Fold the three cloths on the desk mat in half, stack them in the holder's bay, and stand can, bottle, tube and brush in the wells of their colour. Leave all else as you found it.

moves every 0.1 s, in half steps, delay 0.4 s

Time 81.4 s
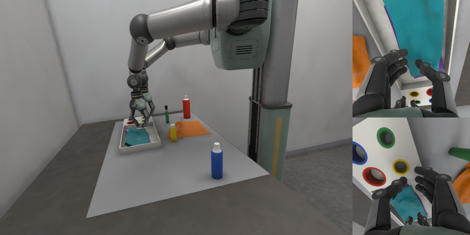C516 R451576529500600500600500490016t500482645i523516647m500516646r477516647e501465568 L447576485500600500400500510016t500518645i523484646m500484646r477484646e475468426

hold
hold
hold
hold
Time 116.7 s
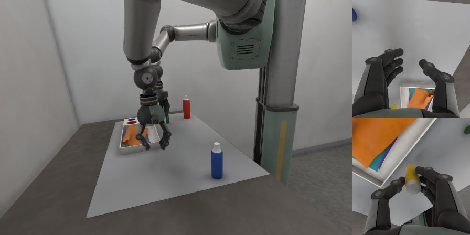C516 R471566487501600502551498586026t500480645i523517646m500524647r477517646e495456545 L476567392500600500403500477034t500527645i523475647m500475647r477475647e496460331

R440498586502500499500m500493498
R442498585t500504499
R446500579502502499500i500501500r500501500
R448500574e495516493
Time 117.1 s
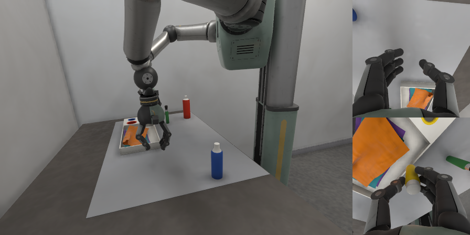C516 R458566506503600503551496586026t500479645i523516646m500524647r477516646e498455551 L476567392500600500403500477034t500527645i523475647m500475647r477475647e496460330

R462498555t500503499e496518495 L503498501
R477498538e496512495
R489498520t500504499m500492498e495506493
Rt500505499i500499500e496506491
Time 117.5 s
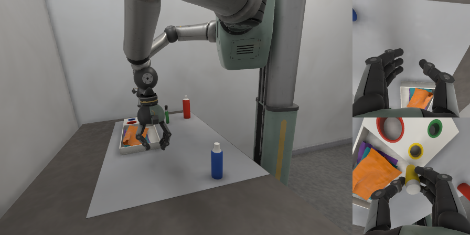C516 R445566523504600504551495586027t500479645i523517646m500524647r477517646e498457551 L476567392500600500403500477034t500527645i523475647m500475647r477475647e496460330

Rr500499500
Rt500506499m500492498
Rt500506498
Rt500505498m500493498
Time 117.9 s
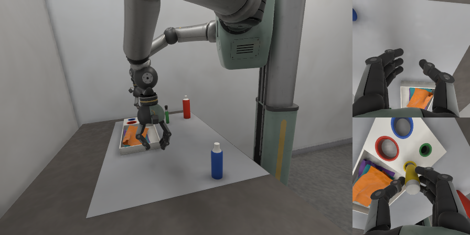C516 R439566531504600504551495586027t500479645i523517646m500523647r477517646e498458551 L476567392500600500403500477034t500527645i523475647m500475647r477475647e496460330

Rt500503499i500501500m500494498r500501500
R503500503
Rt500502499
Rt500503499m500493498
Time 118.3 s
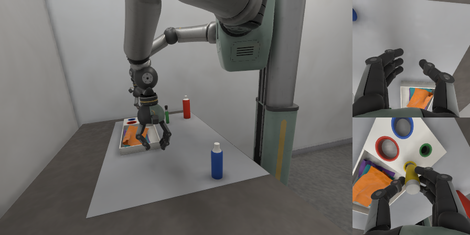C516 R440566530503600504551495586026t500479645i523516646m500523647r477516646e498458551 L476567392500600500403500477034t500527645i523475647m500475647r477475647e496461330

Rt500505499m500492498
Rt500506498i500499500r500499500
R504502498t500507498
R505512496m500492498
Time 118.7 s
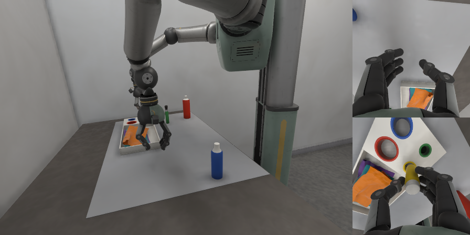C516 R440567531503600504551495586027t500478645i523517646m500523647r477517646e498458551 L476567392500600500403500477034t500527645i523475647m500475647r477475647e496461330

R504520494t500506498
R504520498
R503518501t500505499m500493499
R503518501t500504499
R502520499r500501500
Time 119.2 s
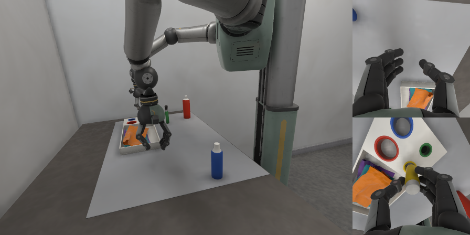C516 R440569530503600504551495586026t500479645i523516646m500523647r477517646e498460551 L476567392500600500403500477034t500527645i523475647m500475647r477475647e496461330

R502524499i500501500m500493498
R503526501t500503499m500494498e492530492
R503524501e495536493 Le502500504
R505518502500500500500t500502499i500501500r500501500
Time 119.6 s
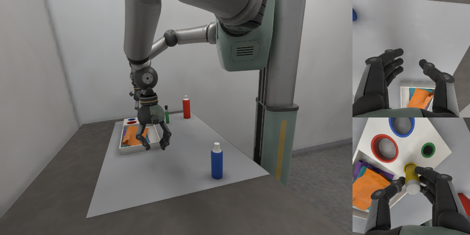C516 R440573530504600504551495586027t500479645i523516646m500524647r477516646e497463550 L476567392500600500403500477034t500527645i523475647m500475647r477475647e496461330

R504508500t500503499m500492498
R503500501t500505499i500499500r500499500
Rm500491498
hold
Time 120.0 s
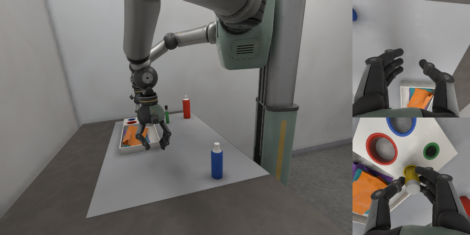C516 R440579530504600504551494586026t500479645i523517646m500524647r477517646e497468549 L476567392500600500403500477034t500527645i523475647m500475647r477475647e496461330

Rt500503499m500496499
Rt500499500i500501500m500499500r500501500
Ri500502500m500501500r500502500
Rt500498500
Ri500502500m500501500r500503500
Rt500498500i500502500m500501500
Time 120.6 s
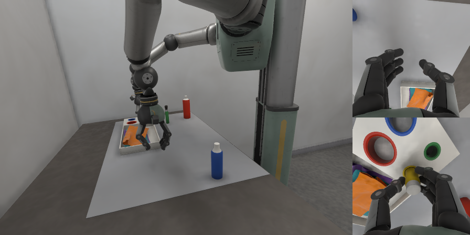C516 R440579530504600504551494586028t500479645i523517646m500525647r477518646e497468549 L476567392500600500403500477034t500527645i523475647m500475647r477475647e496461330

Rt500494500i500506500m500505500r500506500
Rt500492500i500510500m500507500r500509500
Rm500505500
Rr500506501
Rm500499500
hold
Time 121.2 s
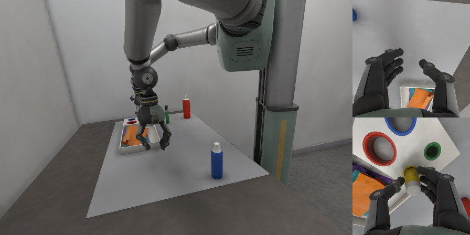C516 R440579530504600504551494586037t500474645i523523646m500529647r477523646e497468549 L476567392500600500403500477034t500527645i523475647m500475647r477475647e496461330

R503488501
R503470501
R504444500r500499500
R512420502t500504499i500499500m500497499r500497499
R535420505t500502500m500498500r500498500
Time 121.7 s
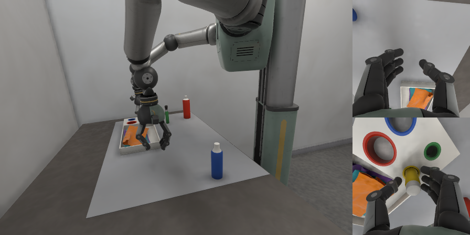C516 R440579530504600504551494586043t500470645i523528646m500530647r477529647e497468550 L476567392500600500403500477034t500527645i523475647m500475647r477475647e496461330

R572442511i500500501
R599466515t500504499i500498500m500497500r500498500
R608476515t500500501i500501500m500499500r500499500
R606482514t500500501i500498500m500499500
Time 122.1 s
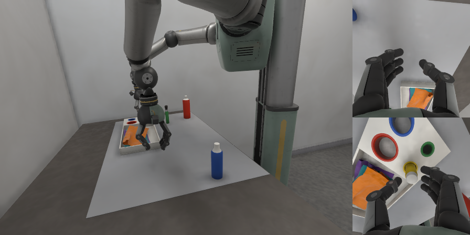C516 R441566530503600504551495586040t500471645i523528646m500529647r477528647e501458555 L476567392500600500403500477034t500527645i523475647m500475647r477475647e496461330

R601488514496498502500t500499500i500499500
R587492511493498503500
R564496508493500503500e552498541
R536498504
